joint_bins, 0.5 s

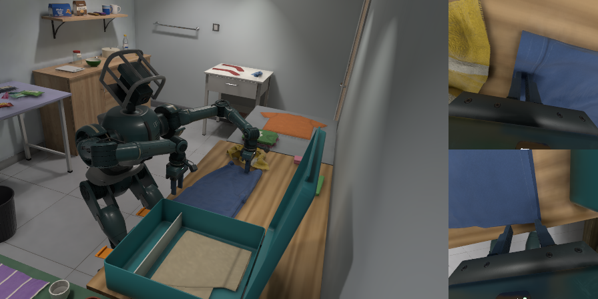R joints 112 23 -101 112 -72 80 68, 368 -38 863, 0 1 -100, 30 -96 -1, 46. L joints 111 73 -116 100 -85 84 42, 433 412 799, 1 -1 -100, 30 -95 1, 10. Torso joints 230. Base. Camera 1190 -875 1646, -52 73 -45, 78 61 9

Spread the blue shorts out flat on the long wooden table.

128 128 128 128 128 128 128 107 136 127 135 127 133 144 128 24 128 128 128 128
